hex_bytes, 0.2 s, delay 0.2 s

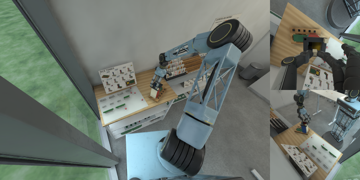R 243 808 727, -5 100 -7, -61 -8 -79, 9, tips 0 -17 174, 30 94 176, 0 15 176, -30 95 176. Camera 1086, 0 80 60, 100 0 0

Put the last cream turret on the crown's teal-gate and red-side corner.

85F79684C800800800FFF800800800800800800800800800800800800
